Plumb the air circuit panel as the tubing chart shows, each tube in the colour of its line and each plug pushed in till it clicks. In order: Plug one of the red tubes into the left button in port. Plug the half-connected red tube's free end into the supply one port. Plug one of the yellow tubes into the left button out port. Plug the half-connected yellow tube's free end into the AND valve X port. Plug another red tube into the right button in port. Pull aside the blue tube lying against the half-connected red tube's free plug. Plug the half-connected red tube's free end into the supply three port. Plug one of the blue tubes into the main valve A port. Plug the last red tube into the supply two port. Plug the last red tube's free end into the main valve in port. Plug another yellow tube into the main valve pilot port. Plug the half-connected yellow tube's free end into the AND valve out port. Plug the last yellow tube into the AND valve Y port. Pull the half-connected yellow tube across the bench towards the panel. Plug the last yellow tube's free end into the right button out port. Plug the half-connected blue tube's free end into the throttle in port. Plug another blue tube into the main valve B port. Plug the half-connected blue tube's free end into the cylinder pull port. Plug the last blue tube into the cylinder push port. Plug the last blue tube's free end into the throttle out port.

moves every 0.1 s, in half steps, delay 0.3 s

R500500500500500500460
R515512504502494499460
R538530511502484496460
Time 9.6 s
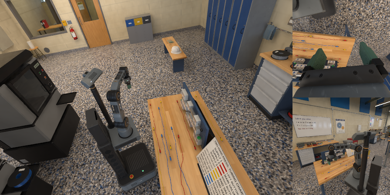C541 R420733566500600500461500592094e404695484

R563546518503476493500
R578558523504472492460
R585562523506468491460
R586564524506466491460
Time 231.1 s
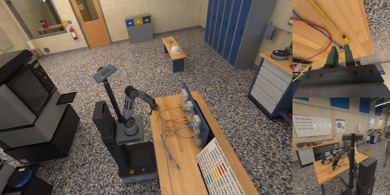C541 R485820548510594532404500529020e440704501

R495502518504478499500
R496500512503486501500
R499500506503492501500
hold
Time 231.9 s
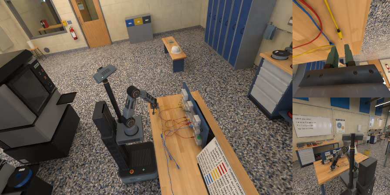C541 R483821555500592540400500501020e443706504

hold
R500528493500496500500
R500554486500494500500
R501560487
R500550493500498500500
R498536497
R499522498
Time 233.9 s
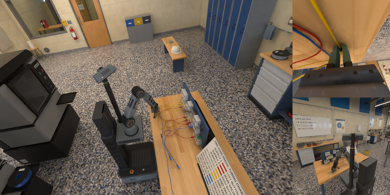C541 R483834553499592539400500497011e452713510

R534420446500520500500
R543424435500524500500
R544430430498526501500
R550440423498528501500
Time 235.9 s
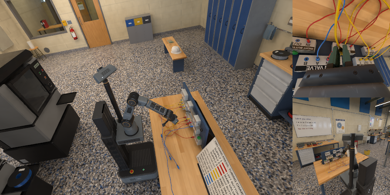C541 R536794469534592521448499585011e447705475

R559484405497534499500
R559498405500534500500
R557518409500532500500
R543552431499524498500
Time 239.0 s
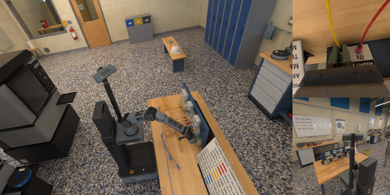C541 R569823435538592504490500600011e480737459

hold
hold
R498498501501500502514
R500498500501500502508
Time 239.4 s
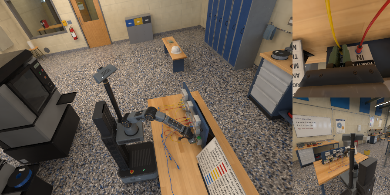C541 R569823435540592504490500600011e479736459

hold
hold
hold
hold
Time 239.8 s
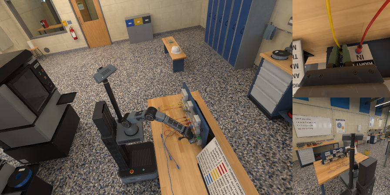C541 R569822435539592504490499600014e479737459

hold
R497496499
R489472498500502500500
R477442491500506500500
R469418479499516503500
R469412468501528504500
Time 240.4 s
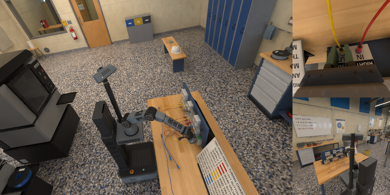C541 R569822435539592504490500600020e479736459

R469420461501536504500
R466438460501538504500
R466462460501538504500
R469482461501538504500
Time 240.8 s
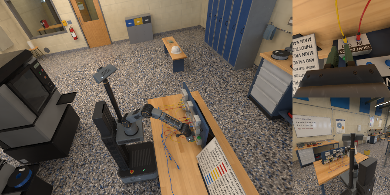C541 R564806431539592500502499600020e472726460

R469494461501538504500
R469498461501536504500
R466500460501536504500
R467500462503538505500
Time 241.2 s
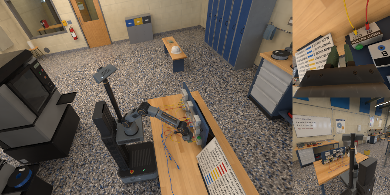C541 R556797421534594489534499594020e466721459

R467500462503538505500
R467502462502538503500
R467502462502538503500
R467500462502536503500
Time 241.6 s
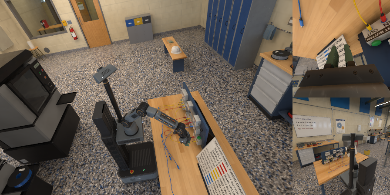C541 R549797414527595482556499583020e464720458

R467500462502536503500
R468500463504538502500
R467500462504538502500
R467500462504538502500
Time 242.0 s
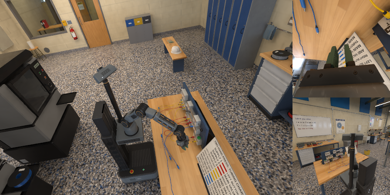C541 R542797405519596478577500564020e463720456

R467500462504536502500
R467500465504536502500
R467506465504538502500
R469518465504538502500
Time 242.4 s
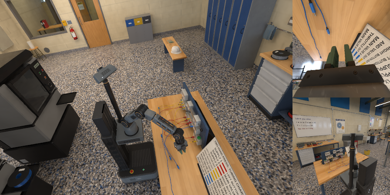C541 R535797397511596476592499540020e462721452

R471548467503534501500
R476574471503528501500
R483588482503518501500
R494584492
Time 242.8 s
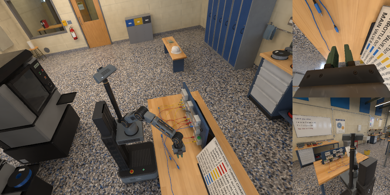C541 R527800388502597477600500509020e462724447

R497564499
R498542501
R500520500
hold
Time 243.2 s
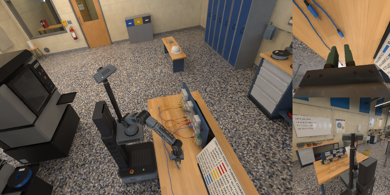C541 R524816385500598479600500498020e465729443

hold
hold
hold
hold
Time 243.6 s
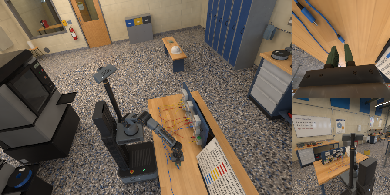C541 R524822385500598479600500498020e466732442

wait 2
R499508503500490500500
R499516503500480500500
R498522504500472500500
R496526505500466500500
R498526504499464498500
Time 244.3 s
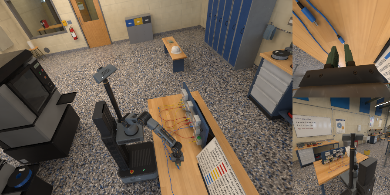C541 R524823385501598479600500504020e466732442

R497526502500468500500
R498532501500478500500
R499538503500490500500
R499532503500496500500
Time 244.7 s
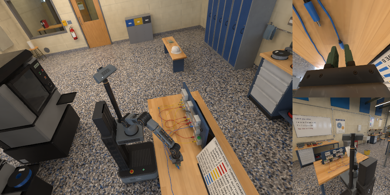C541 R523828386506598479596500528020e466732441

R501520502
R500510500
hold
R500506500500500500480
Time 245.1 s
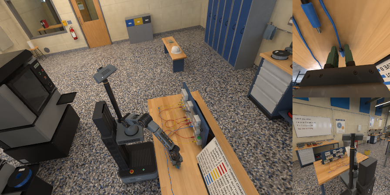C541 R523835387508598480594500535020e467735440

hold
hold
hold
hold
hold
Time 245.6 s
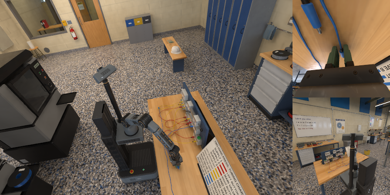C541 R523835386508598480593500536012e467735440

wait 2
R503472501
R503438501
R501404502
R501392502
R503388508500498500500
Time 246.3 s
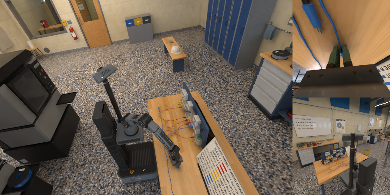C541 R523834386508598480593500536012e467734440

R503392519500496500500
R507408546501490502500
R510426573501482502500
R516452595500476500500
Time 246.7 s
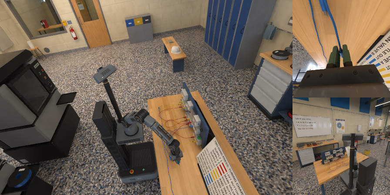C541 R524811387508598480593499536012e461724445

R518470606500474500500
R518482610500472500500
R518484610501472502500
R517484611503472501500
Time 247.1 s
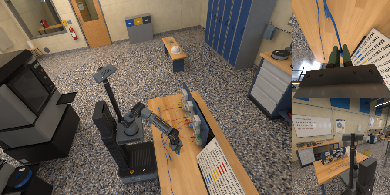C541 R526795402511598481588500547012e455714455

R519484612502472499500
R518484613500472500500
R518484613500472500500
R518484610503472501500
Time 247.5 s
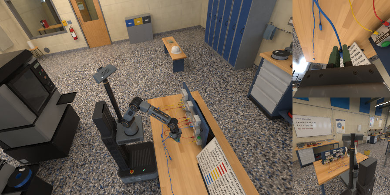C541 R530790428515598484575500566012e451708468

R518484610503472501500
R519484612500474500500
R518484613500474500500
R517484611502472499500
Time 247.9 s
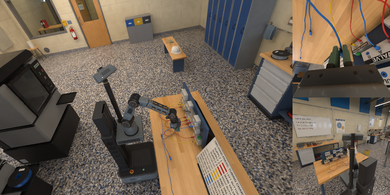C541 R534787450517598486561500579012e449706474

R518484610502472499500
R519482612500472500500
R519484612501472502500
R517484611503472501500
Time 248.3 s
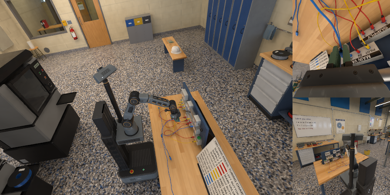C541 R537784474520598490544500590012e448705481

R518484610502472499500
R518482610500472500500
R517484611500472500500
R517484611502472499500
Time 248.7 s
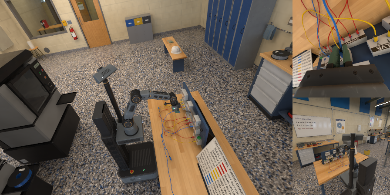C541 R541780498521598495524500597012e451706488

R519484608502474499500
R523490593500478500500
R526496572500482500500
R531502542502490499500
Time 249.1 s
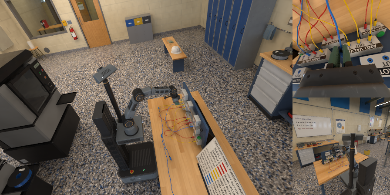C541 R545776526522598500501500600012e457712498

R531508518502496499500
hold
R506502498
hold
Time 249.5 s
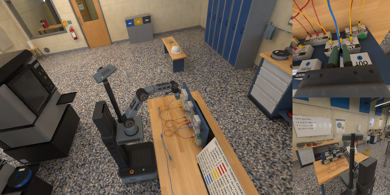C541 R551775539522598502490500600012e463717503

hold
hold
hold
hold
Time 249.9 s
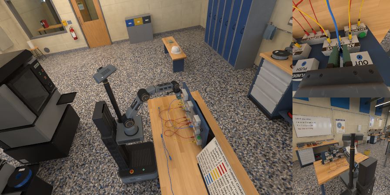C541 R553776539522598502490500599012e465719504

R506500506
R512500511501500502500
R516500509
R515500504
R516498502
R518500502
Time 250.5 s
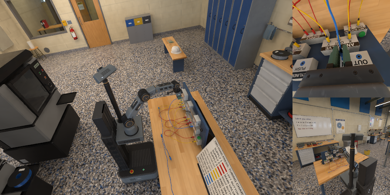C541 R554776540521598503490500599012e466721504

R521500503
R523500502
hold
hold
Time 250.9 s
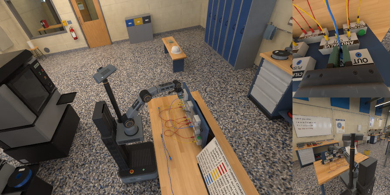C541 R558776541520598502490500600012e470725506

R506500501
R498500501
hold
hold
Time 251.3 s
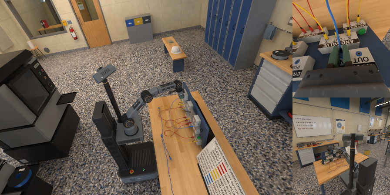C541 R559776541520598502490500600012e471727506

R500500500500500500515
R500500500500500500508
hold
hold
hold
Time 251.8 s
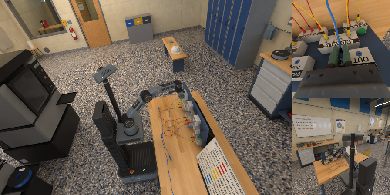C541 R559776541521598503490499599012e470725506

hold
hold
R499496498
R487476487499502498500
R474460472499508498500
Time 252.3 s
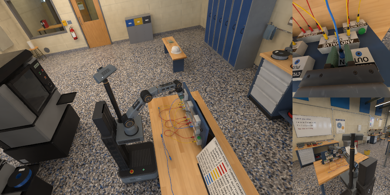C541 R559776541521598503490499599020e470725506

R464474440501516497500
R463506409501524497500
R465522394499530496500
R465524394499530496500
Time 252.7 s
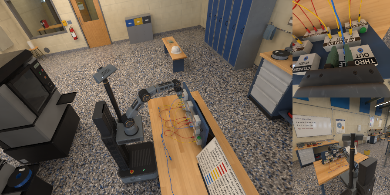C541 R555770537522597502494500600020e467721504

R466524395499530496500
R467524392498530497500
R465524394498530497500
R466526395498528497500
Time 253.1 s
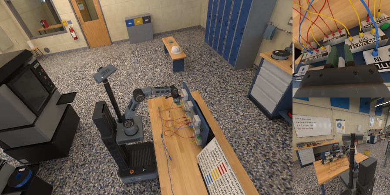C541 R547775514525597497515499599020e456710494

R466528395498528497500
R466532395498528497500
R466534395498528497500
R467536397498530497500
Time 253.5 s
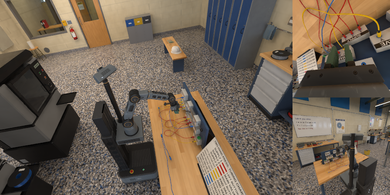C541 R540781491527596490536499593020e447705487

R467538400496530498500
R467542400496528498500
R468544401496526498500
R468546401496526498500
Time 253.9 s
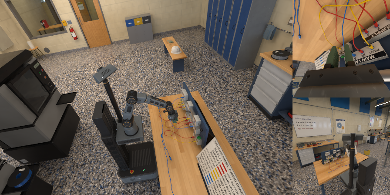C541 R532788468527595483556499583020e443703481

R468550401496528498500
R468550401496528498500
R469550403496526498500
R467550404496526498500
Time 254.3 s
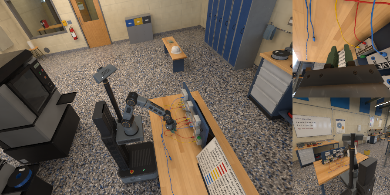C541 R525798447524594476571500570020e444703476

R469552403496528498500
R469550403496526498500
R471546409494524499500
R474542421494522499500
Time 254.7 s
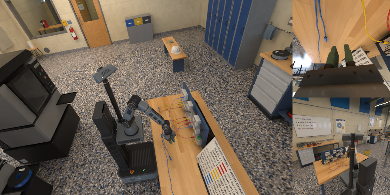C541 R517809426520593470584499554020e448706469

R483530442497516499500
R489520462497510499500
R494510480497506499500
R500502493
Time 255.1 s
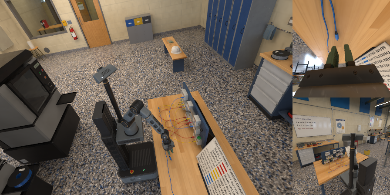C541 R511819407515592464592500538020e454712457

hold
hold
hold
hold
hold
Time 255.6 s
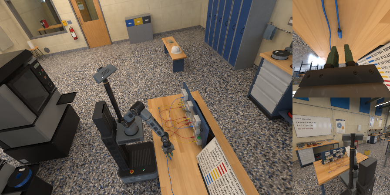C541 R510821404515592463593500536020e454713456

R498526508500510500500
R496554515500518500500
R497560514500514500500
R497550507500508500500
R499536503
R501522502
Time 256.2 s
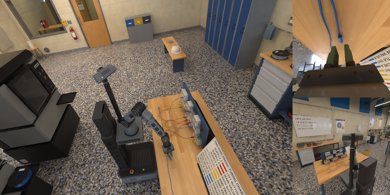C541 R510826406512592462596500529020e458716455

R500510500
R500506500502500499480
hold
hold
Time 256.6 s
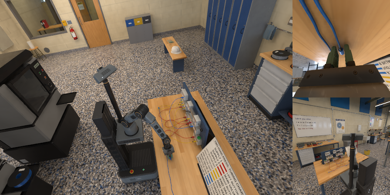C541 R509834407511592462597500526020e462720453

hold
hold
R503506501500500500500
R503506501
